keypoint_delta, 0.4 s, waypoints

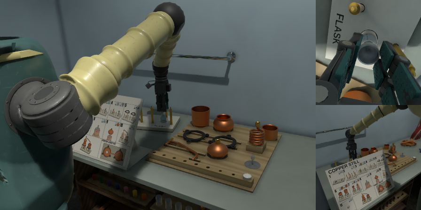R -5 530 1419, 0 100 -1, 31 1 95, 29. Camera 1397, -2 34 94, 100 6 0

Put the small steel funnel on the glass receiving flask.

R499510500510500528492499473
